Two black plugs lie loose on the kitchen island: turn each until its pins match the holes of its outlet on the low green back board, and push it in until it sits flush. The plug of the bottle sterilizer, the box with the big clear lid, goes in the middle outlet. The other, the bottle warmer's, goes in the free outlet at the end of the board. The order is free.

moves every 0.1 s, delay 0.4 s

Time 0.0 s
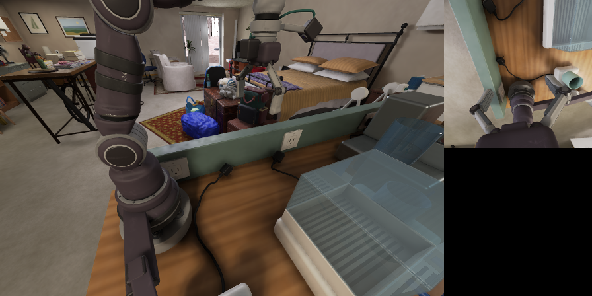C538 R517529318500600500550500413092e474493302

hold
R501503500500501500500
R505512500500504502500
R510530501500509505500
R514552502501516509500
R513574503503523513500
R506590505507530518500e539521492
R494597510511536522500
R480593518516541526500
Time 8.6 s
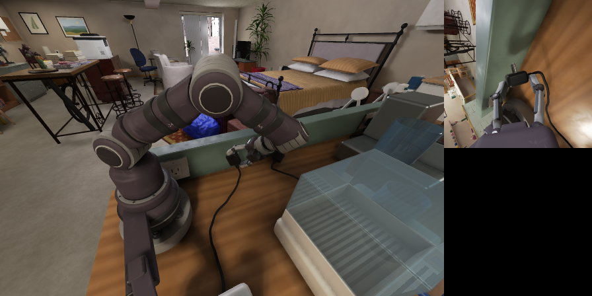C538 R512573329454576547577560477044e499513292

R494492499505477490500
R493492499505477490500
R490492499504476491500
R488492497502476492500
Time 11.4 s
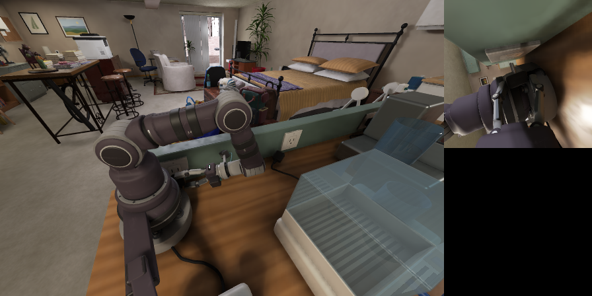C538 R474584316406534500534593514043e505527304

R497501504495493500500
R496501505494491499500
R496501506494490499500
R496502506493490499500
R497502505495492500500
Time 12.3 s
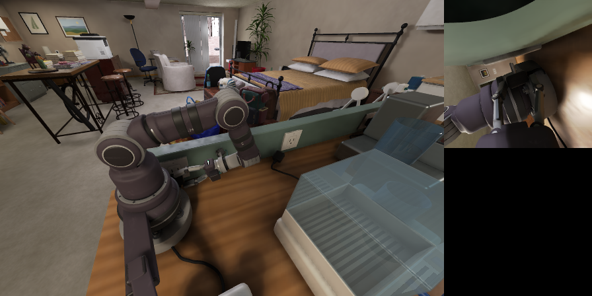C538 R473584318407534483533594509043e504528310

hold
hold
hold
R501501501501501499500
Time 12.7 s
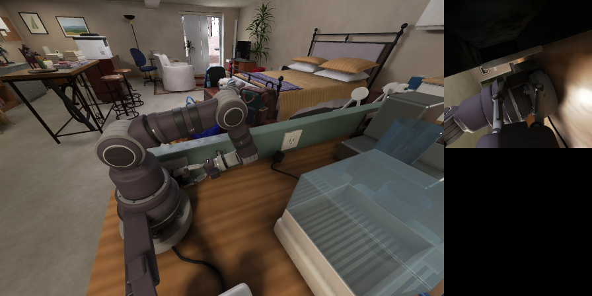C538 R472585319407533482532594508043e504529311

R500501502
R500501504
R499501506
R498502507
R498502507
R498502508
R497501509
R496501512
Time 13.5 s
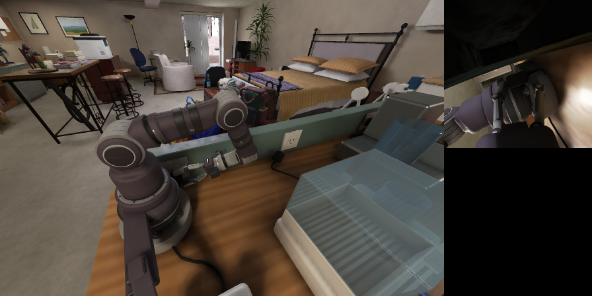C538 R472584320407533482532594508043e504529311

R495501513
R496502513
R496502512
R496502511
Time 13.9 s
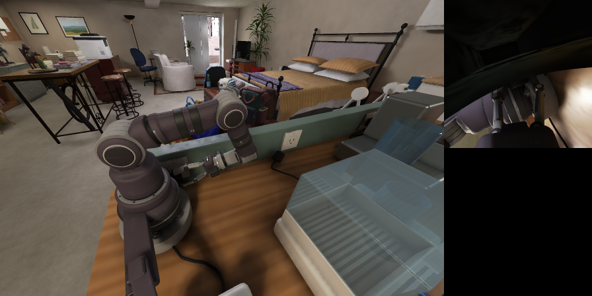C538 R472584321407533481532595507043e504529311

R496502511
R496502510
R496502510
R496502510
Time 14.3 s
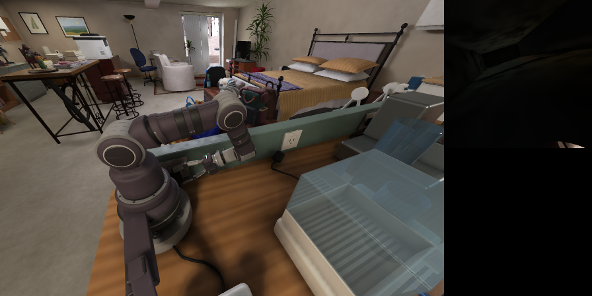C538 R471584323408533481532594507042e503530312

R496502510
R496502510
hold
hold
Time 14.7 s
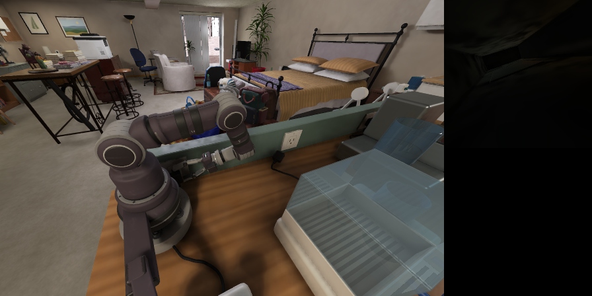C538 R470584325408533481532594507042e503530312

R498502507500499498490
R498502507
R499502506499496497462
R499501504
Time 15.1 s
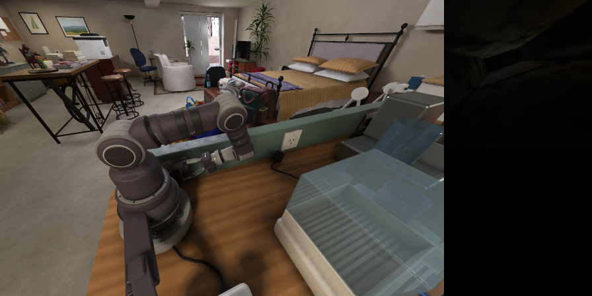C538 R470584325407532484531595508041e504530311

hold
hold
hold
R500500500500500501500
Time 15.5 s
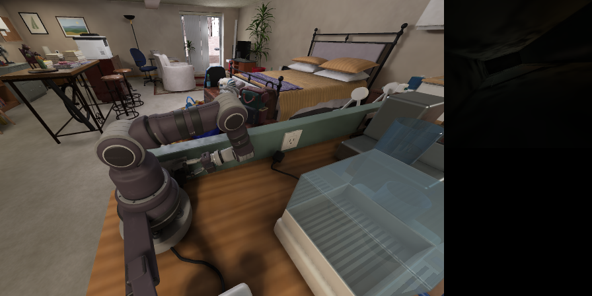C538 R470585326406533487532594508032e504530311

hold
hold
hold
hold
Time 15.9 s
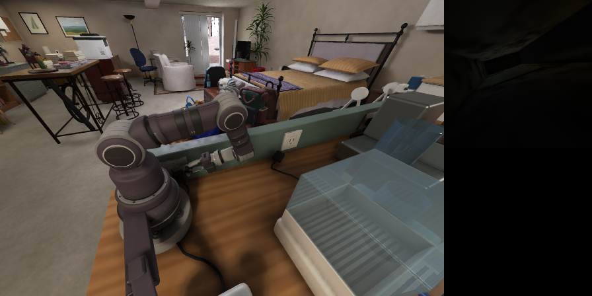C538 R470585326407533488533594509004e504530311

R511500499498502498500
R522501498495506498500
R531502498491511496500
R535504498487515496500
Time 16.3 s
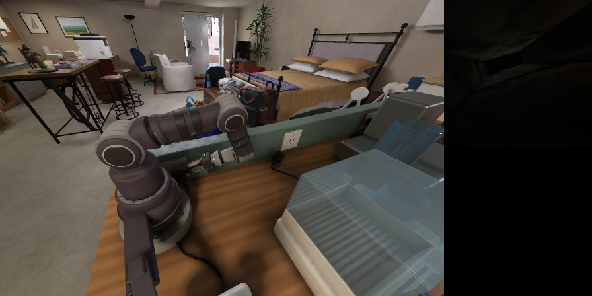C538 R470585326406533488532594509004e504530311

R534505500485517495500
R531506501483519495500
R528505503483519496500
R525505503482519497500
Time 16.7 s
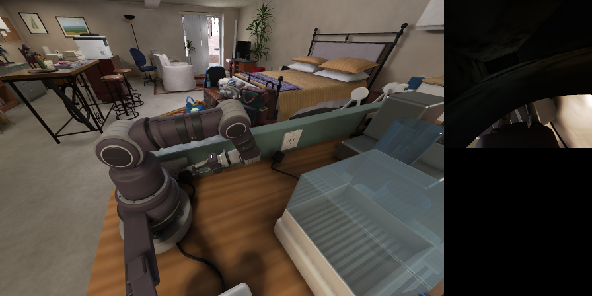C538 R478585326407535494535594498004e506533306

R523505504482518498500
R521505504482518498500
R520505505482518499500
R519505505482518499500
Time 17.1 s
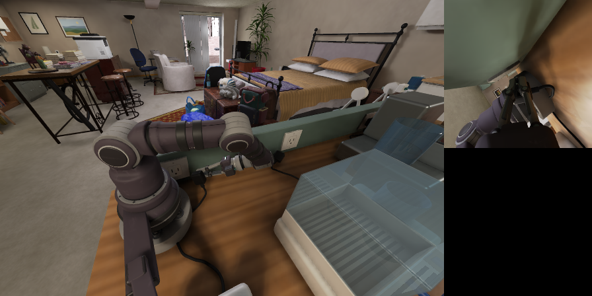C538 R487587326408539506536589473004e506536300

R517505505482518500500
R516505504482519500500
R515505504482519501500
R514505504482519502500
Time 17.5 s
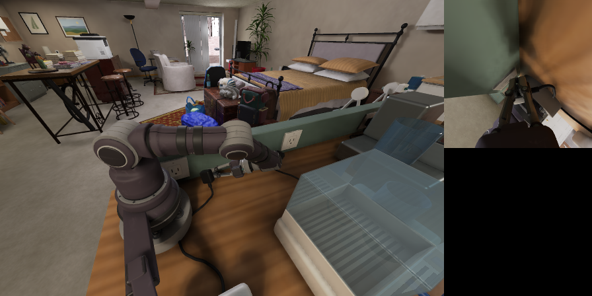C538 R494589328411543516530581449004e507538299

R513505505482519503500
R512505505483519504500
R511505506483519504500
R509504505483518504500
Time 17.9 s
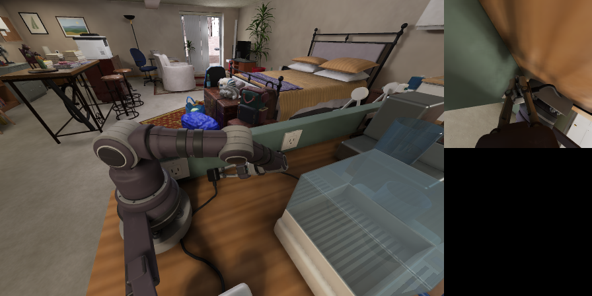C538 R499590329415546525516569429004e507540298

R508505505483518505500
R507505506484519506500
R505506507484519507500
R504508508485519507500
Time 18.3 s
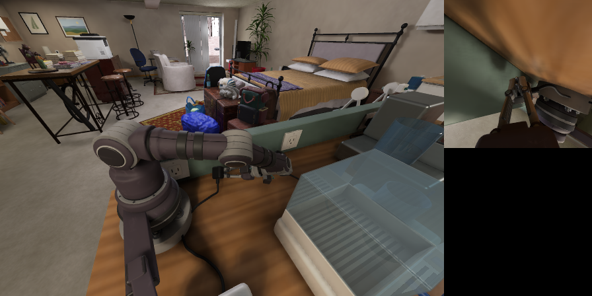C538 R502592331419548534497554416004e507541297

R501509508487515506500
R500510508491512504500
R499508506495507503500
hold
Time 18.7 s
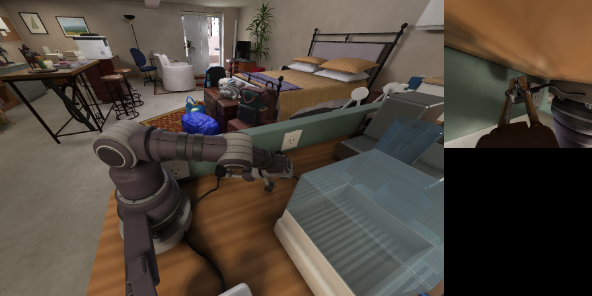C538 R504594333424550542475537410004e507542296

hold
R500500501
hold
hold
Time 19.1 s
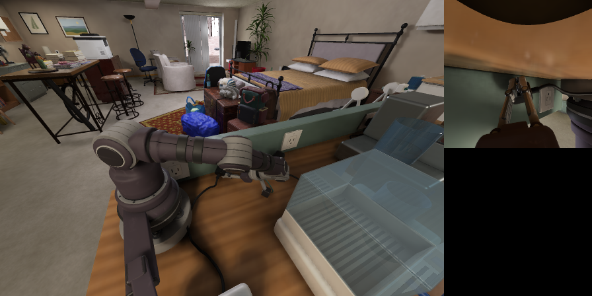C538 R504597335426550545465529411004e506543296

R500500500
hold
hold
hold
R500500500500500500510
R500500500500500500506
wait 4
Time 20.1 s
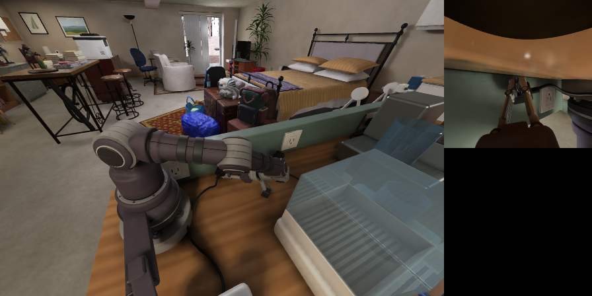C538 R504597335426550546464529411005e506543296

R501499500
R502498499
R505496498
R510493495
R515491492499499498500
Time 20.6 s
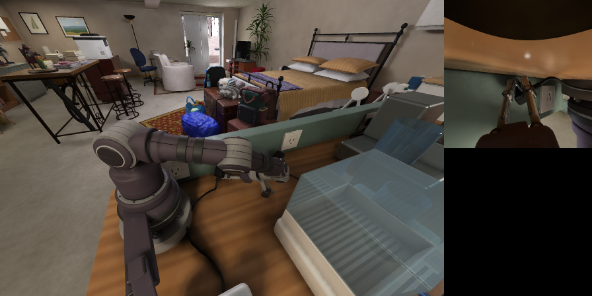C538 R504597335426550546464529411012e506543296

R522489490499496495500
R524489490498492491500
R521490493497488487500
R515493496495485484500
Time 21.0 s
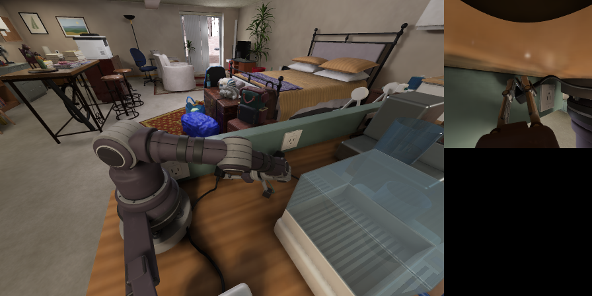C538 R506595334426550546464529411012e506543296

R511495497495484483500
R508497497494483482500
R506496495494484482500
R504495493493485481500
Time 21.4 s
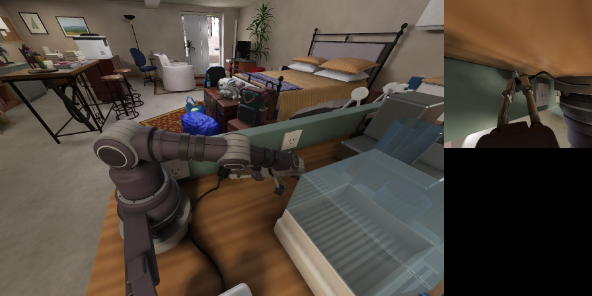C538 R513592331428558538475529408012e506543301

R500493490493488480500
R495491487494493480500
R489489484496502482500
R484489484499511485500
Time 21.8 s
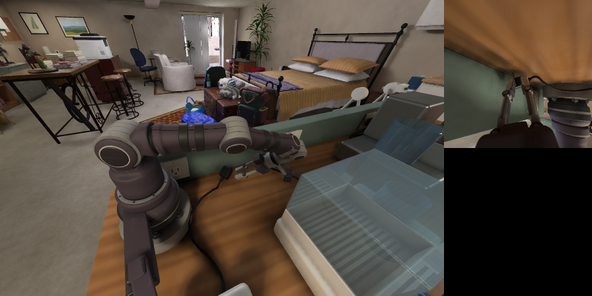C538 R516591330436574521499526403012e506534304

R481490487503518491500
R482492491506522495500
R484494495508523499500
R487495498509523501500
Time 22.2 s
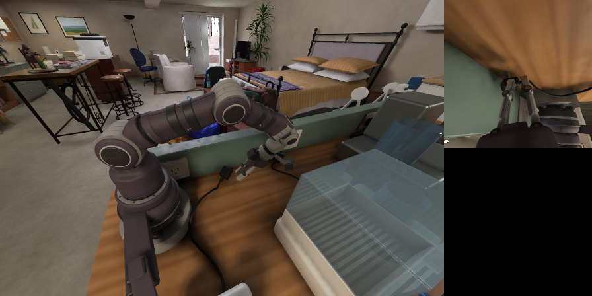C538 R514587325455588514508519402012e501517302

R489496501509523502500
R490496503510523502500
R492497505510523502500
R493497506511523502500
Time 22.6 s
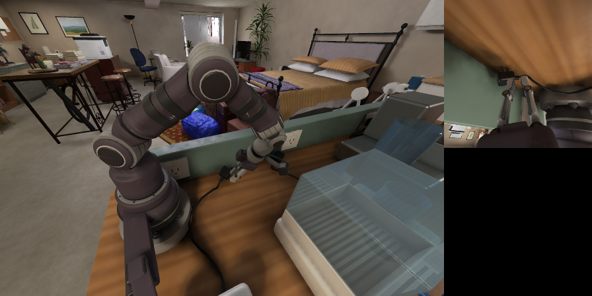C538 R509585323463589528488525404012e496509293

R494498508512522502500
R495499509512520502500
R497500509510516501500
R498500507507512501500
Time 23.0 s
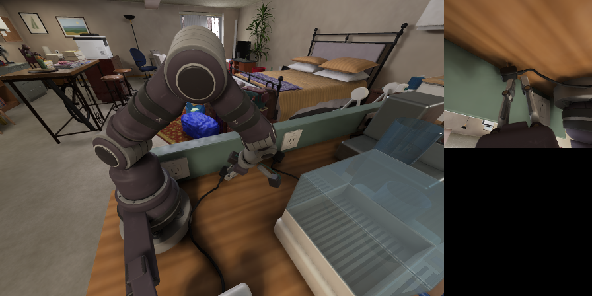C538 R506584324471584546463535414012e494508286

hold
R500500502
hold
hold
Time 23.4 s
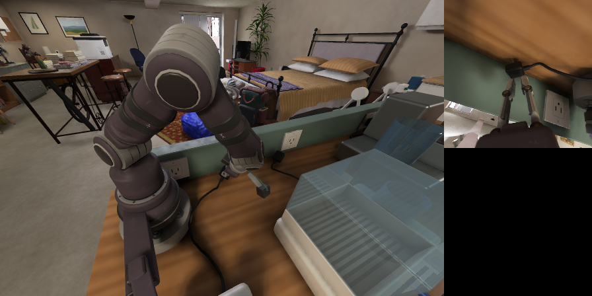C538 R505584327481577561446543428012e492508281

hold
R501502500503496504540
R503504500506491508540
R505506500509487511540
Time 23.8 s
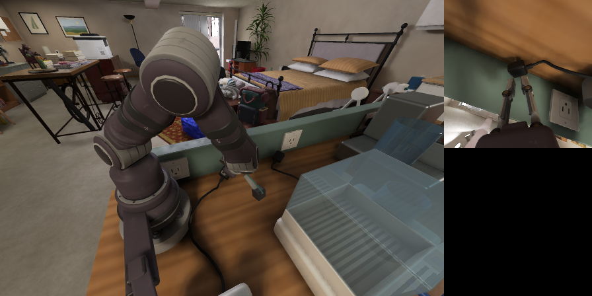C538 R505584328484576563442545432012e492509281

R505507500510485513540
R505506500509486512540
R504505500507489510540
R503503500504493506538
hold
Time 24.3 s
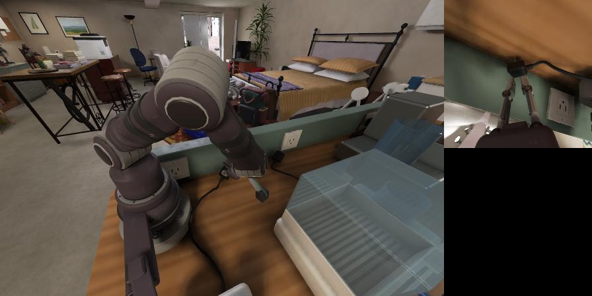C538 R506585328471569566445545429012e497516280

hold
hold
hold
hold
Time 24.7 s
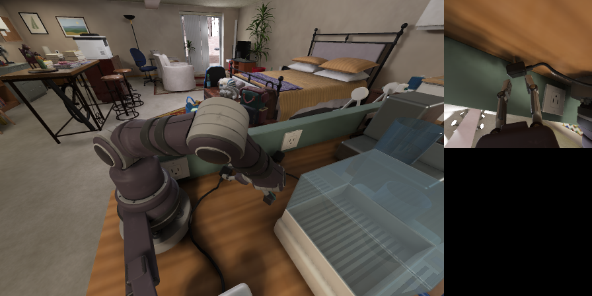C538 R507587328457561567449544426036e501523280

hold
hold
R500504502
R500508505
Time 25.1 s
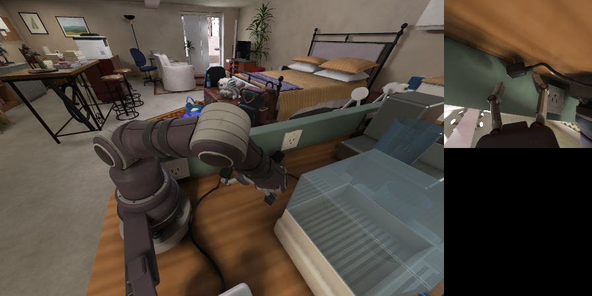C538 R507587328456560566449544426054e501523280

R501512507
R501513507
R501511505
R501508504
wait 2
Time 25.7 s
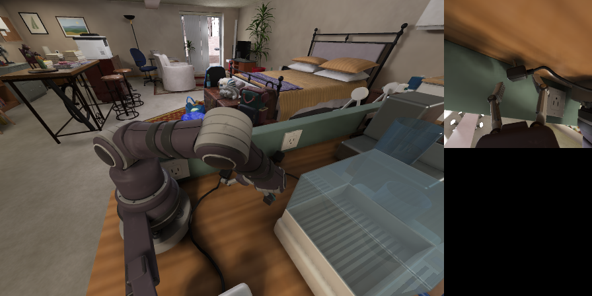C538 R507590329456560566449544426054e502526281

hold
hold
R500500500500500500460
R500500500500500500460
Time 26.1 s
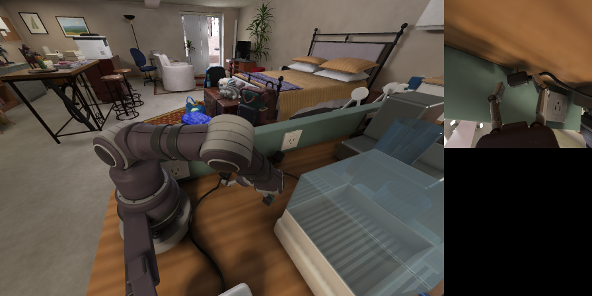C538 R507592330456560566449544426054e503528282

R500500500500500500460
R500500500500500500460
R500500500500500500460
hold
hold
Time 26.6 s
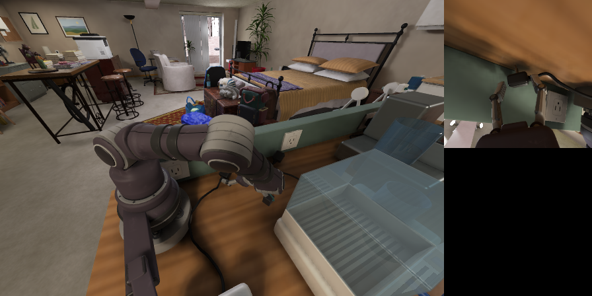C538 R507592330456560566449544426041e503528282

hold
hold
hold
R499496496499499496500
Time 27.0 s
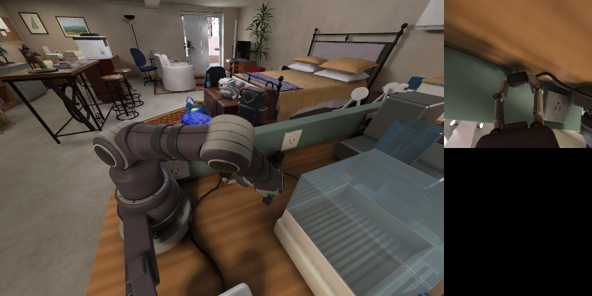C538 R507592330456560566449544426039e503528282

R499491492498499492500
R501488487497497485500
R503488484497494481500
R504490483497491479500
R505492484496488478500
R505494486496487479500
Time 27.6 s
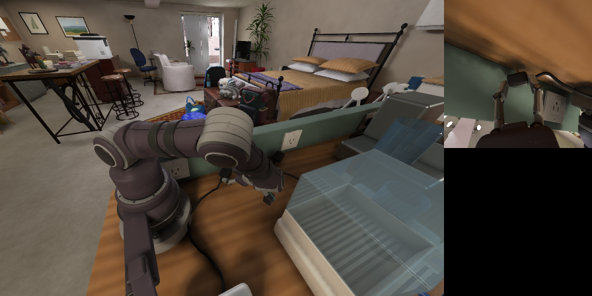C538 R507590328460565565454547425039e501523281

R505495487496485480500
R504496488497483481500
R504496489497482482500
R503497490497481483500
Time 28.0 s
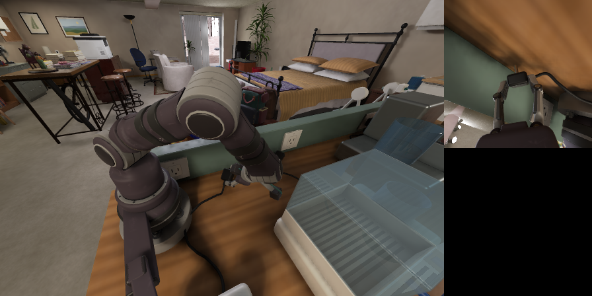C538 R509587323470576558475553419039e497514283

R503497491497480484500
R503498492497479485500
R502498493497479486500
R502499493497478487500
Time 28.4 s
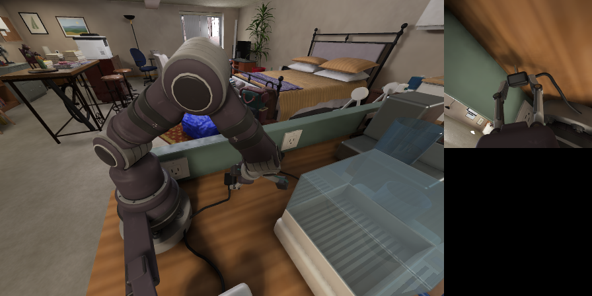C538 R510586320476583551501553415039e495509286

R501499494496478488500
R501499494496477489500
R500499495496477490500
R500499495496476491500
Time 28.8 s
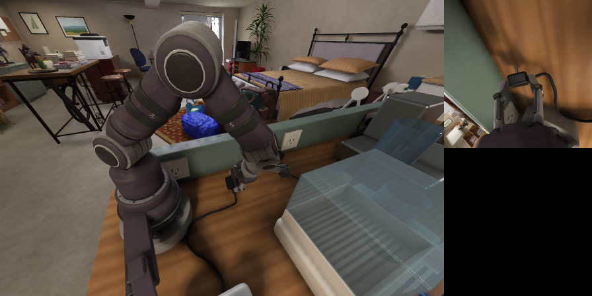C538 R511585317479588543530547417039e493506289

R499500496496476492500
R499500496495476493500
R498500497495476494500
R498500497495475495500
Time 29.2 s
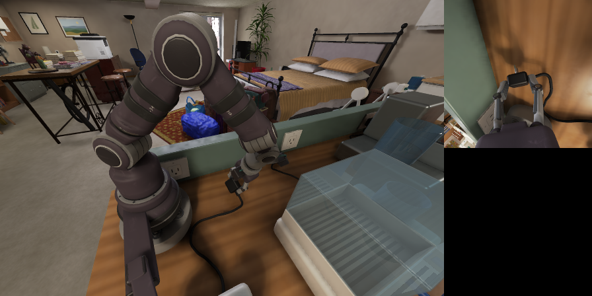C538 R511585316480592534555539426039e492504292

R497500498495475496500
R497500498495475497500
R496500499495475499500
R495500499494475500500
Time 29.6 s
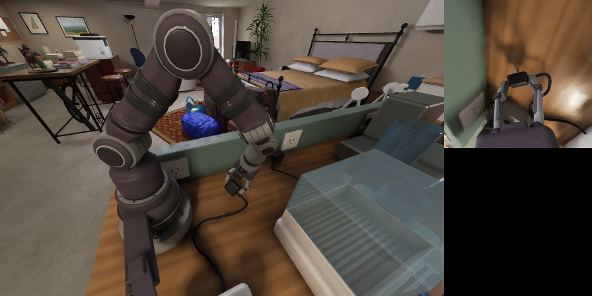C538 R510585314479595524576531442039e491503296

R494500500494475501500
R493501500494476503500
R492501501494476505500
R491501502494477507500
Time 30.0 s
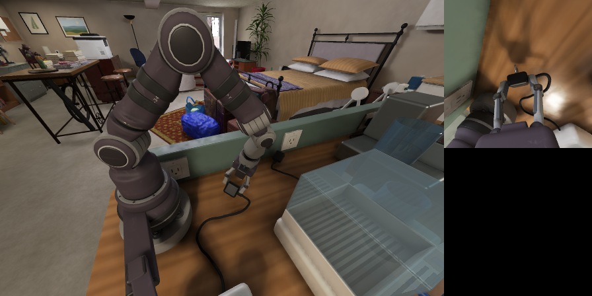C538 R509585314476596512590526464039e491503300

R490500503493478510500
R488500504493479513500
R487501505494481516500
R486501505495485519500
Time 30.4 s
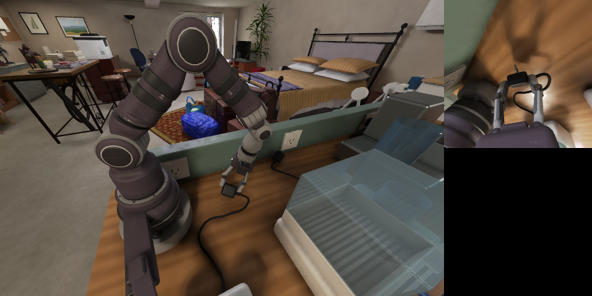C538 R507585314471596498595529487039e491504305

R486501506496489521500
R486500506497493523500
R486500506498496524500
R486500505499500525500
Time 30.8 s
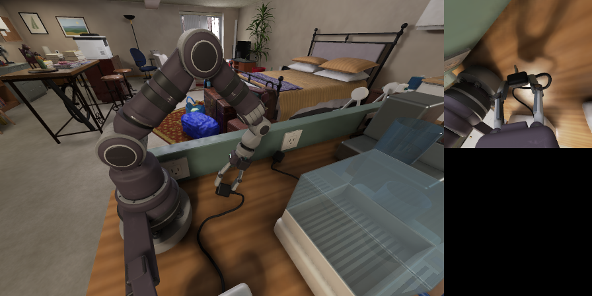C538 R503586316458589484590544505039e493508310

R486500505499503525500
R487500505500506525500
R487500504501508524500
R487500504502509524500
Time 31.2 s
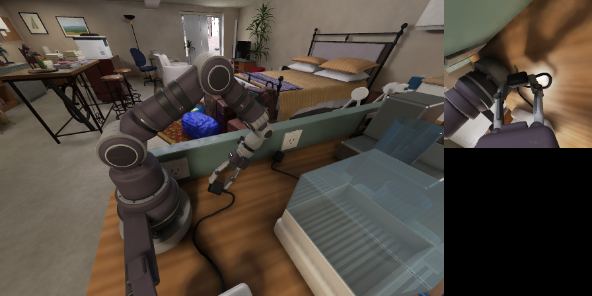C538 R498586317437575479575565509039e498516312

R488500503502511523500
R488501503502512522500
R488501502502514521500
R488500502503515521500
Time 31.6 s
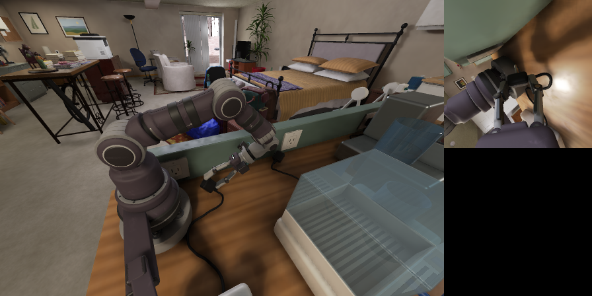C538 R494586319418555484555583504039e503526309

R487500502503516520500
R487500502503516520500
R487500502503517519500
R487500502503517519500
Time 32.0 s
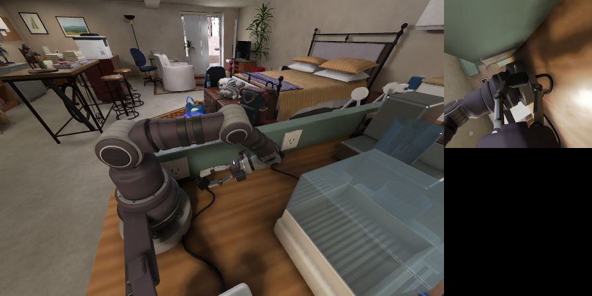C538 R490586320406534498534594500039e506536304

R487500501503518517500
R487500501503515514500
R489499501502511510500
R493499501501506506500
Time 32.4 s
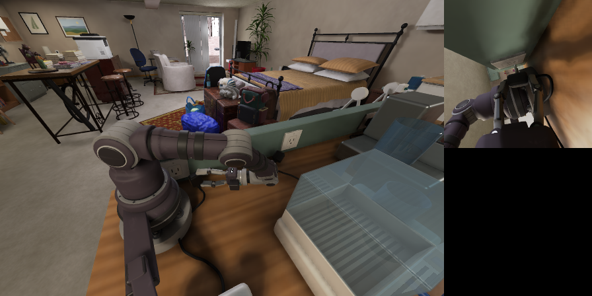C538 R486586320402512517513599499039e506543296

hold
hold
hold
R493500498
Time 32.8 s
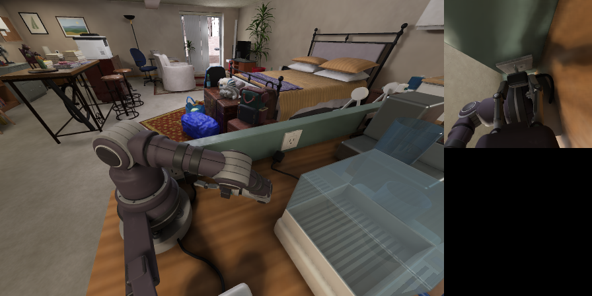C538 R482586321405499531499600501039e505547289

R486500497
R479500495500499500500
R476500494
R480500494500498499500
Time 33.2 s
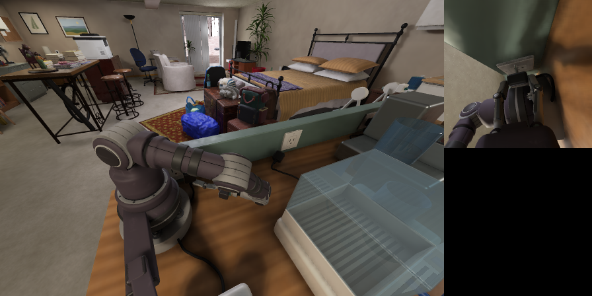C538 R482586321405498532498600501039e505547289

R484500495
hold
hold
hold
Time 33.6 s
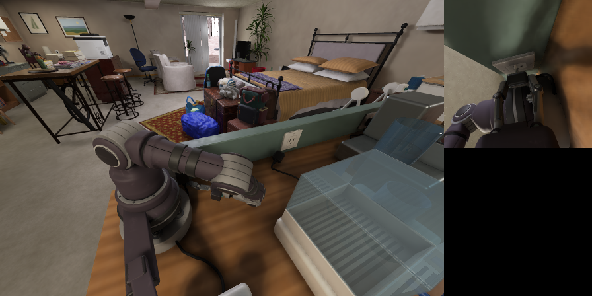C538 R476586319405499532499600502040e505545286

hold
hold
R497500500499499501500
R499500500499498501500
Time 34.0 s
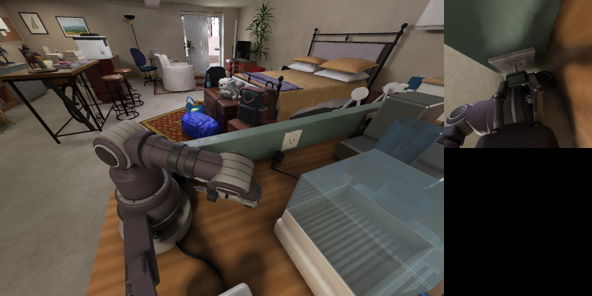C538 R474586318405499531500600502040e505544285

R503500499498496502500
R506499498498492502500
R509499498498487502500
R509499498499482501500
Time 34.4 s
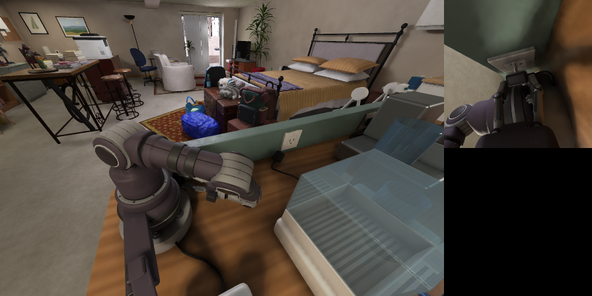C538 R474586318405499531499600501039e505544285

R506500499499479500500
R502501501501479500500
R498501502502481501500
R496502503503484501500
